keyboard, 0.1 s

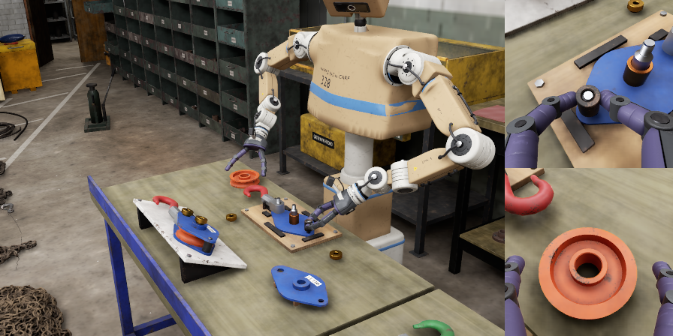R -55 763 1866, -35 60 -72, -90 0 44, 126, tips 0 -74 146, 0 75 147. L 138 757 1425, -82 57 8, 10 1 100, 18, tips 0 17 145, 0 -17 146. Base. Camera 807, -1 37 93, 100 4 0

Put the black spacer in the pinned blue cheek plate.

R> a1 f4 s2 L> f2 x15
